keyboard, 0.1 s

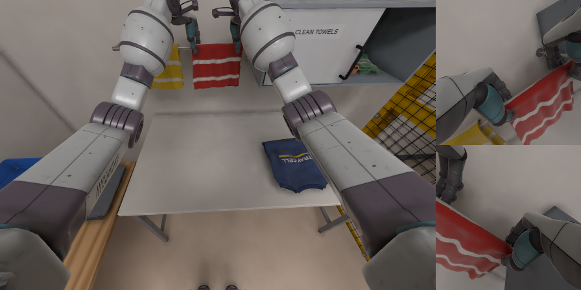R 94 237 857, 14 97 22, 1 -22 98, 18, tips 21 32 154, 31 69 155, 6 72 155. L -105 235 847, 17 97 20, -12 22 -97, 17, tips 22 -33 154, 29 -73 155, 5 -68 155. Base. Head 0 48. Camera 759, 0 74 67, 100 0 0

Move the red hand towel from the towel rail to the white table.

R> r1 s1 x14 L> r1 x15
